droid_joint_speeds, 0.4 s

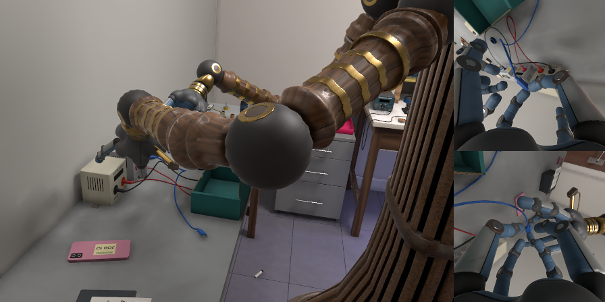R joints 49 22 -69 112 61 -72 -15, 643 54 1018, 25 81 -52, 53 33 78, 35, tips 0 -28 179, 27 0 179, 0 27 179, -27 0 179. L joints 58 72 -104 105 89 -42 -31, 691 104 983, 22 -65 -73, -23 69 -68, 2, tips 0 10 163, 115 0 177, 0 -11 162, -116 0 177. Torso joints 440. Base. Camera 329 1040 1465, 13 -90 -42, -98 -17 5

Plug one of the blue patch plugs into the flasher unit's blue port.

[-0.19, 0.05, 0.00, -0.20, -0.03, 0.22, -0.21, 0.82, 0.000, 0.000, 0.000, 0.000, 0.000, 0.000, 0.000, 0.000, 0.000, 0.000, 0.000, 0.000, 0.00, 0.00, 0.00, 0.00, 0.00, 0.00, 0.00, 1.00, 0.000, 0.000, 0.000, 0.000, 0.000, 0.000, 0.000, 0.000, 0.000, 0.000, 0.000, 0.000, 0.000, 0.000, 0.000, 0.000]
